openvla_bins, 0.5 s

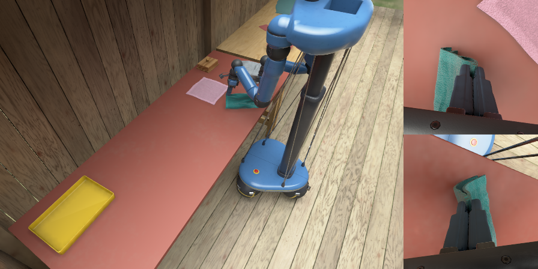R 418 -300 1853, -6 88 47, 0 47 -88, 6. L 192 -294 1858, -19 75 63, 0 -64 77, 6. Base. Camera 2055, -3 -69 -73

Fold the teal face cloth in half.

129 126 168 107 132 122 20 129 125 169 97 135 117 19 128 128 128
